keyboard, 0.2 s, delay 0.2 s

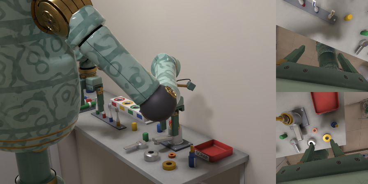R 63 547 1278, 1 100 1, 55 1 -83, 53. L -218 541 1545, -1 100 0, 68 0 -73, 110. Base. Camera 669, -2 31 95, 100 7 0

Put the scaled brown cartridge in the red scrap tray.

R> d9 r5 w42 x8
